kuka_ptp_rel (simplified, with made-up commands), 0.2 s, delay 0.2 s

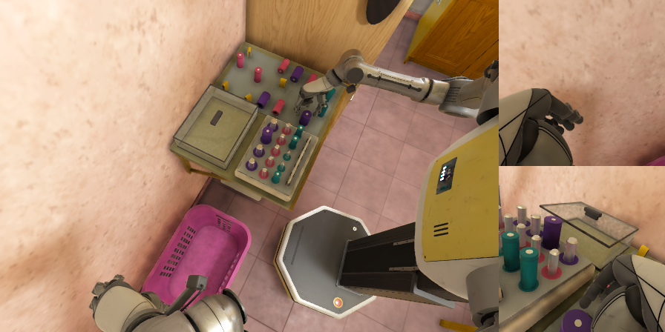R joints -19 33 3 114 60 -60 -11, 396 -379 69, -9 33 -94, 96 29 1, 31, tips 13 18 134, 16 83 135, 7 47 80, -11 43 71. L joints 24 50 -11 129 41 -98 41, 579 344 380, 0 0 -100, -100 0 0, 104, tips 9 10 133, 25 -112 135, 6 -113 135, -11 -113 131. Torso joints 910. Base. Camera 426 245 950, 10 -36 -93, -93 -35 3

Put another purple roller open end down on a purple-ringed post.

R: PTP_REL {A1 -0.01, A2 -0.05, A3 -0.06, A4 -0.22, A5 0.04, A6 0.15, A7 -0.21}
R: GRIP(20.9)
R: SET_thumb({thumb_x 0.2, thumb_y 2.0, thumb_z 0.0})
R: SET_index({index_x 0.0, index_y -3.0, index_z 0.0})
